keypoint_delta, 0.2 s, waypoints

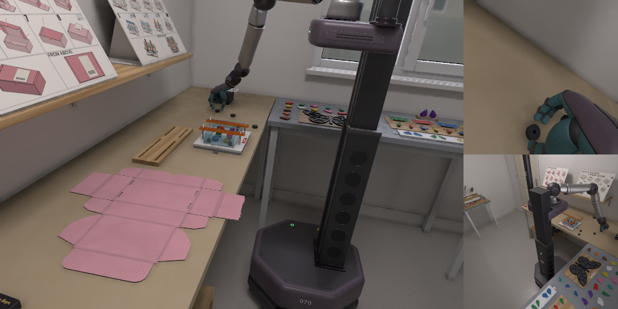R -39 485 1631, 0 100 -1, -92 1 39, 32, tips 15 22 124, 24 68 126, 6 71 125, -10 41 66, -22 39 59. Base. Camera 1294, 3 42 91, 100 -7 0

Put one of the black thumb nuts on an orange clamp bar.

R500513499492500504508500497t500504500i500493500m500495500r500500499l500500500 B500500500
